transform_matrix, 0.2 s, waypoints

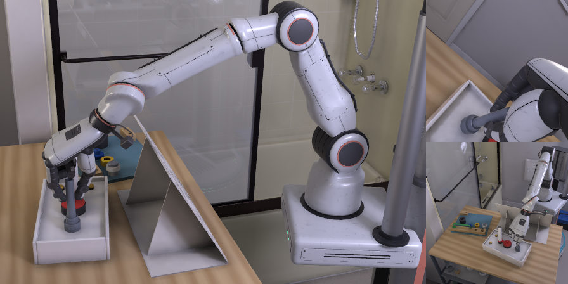R 729 169 147, 6 -17 -98, 96 29 1, 5, tips 22 48 177, 23 84 179, 9 64 88, -14 61 80, -31 59 72. Base. Camera 402 1439 886, -1 -91 -42, -100 -1 4
matrix: -0.287 0.956 0.063 0.729 0.941 0.293 -0.167 0.169 -0.179 0.012 -0.984 0.147; gripper: 0.005; thumb: 0.022 0.048 0.177; index: 0.023 0.084 0.179; middle: 0.009 0.064 0.088; ring: -0.014 0.061 0.080; little: -0.031 0.059 0.072
base: 0.000 0.000 0.000

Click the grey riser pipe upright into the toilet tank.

matrix: -0.286 0.956 0.063 0.729 0.941 0.293 -0.168 0.169 -0.179 0.012 -0.984 0.147; gripper: 0.007; thumb: 0.022 0.045 0.177; index: 0.023 0.085 0.179; middle: 0.009 0.064 0.089; ring: -0.015 0.061 0.079; little: -0.030 0.059 0.073
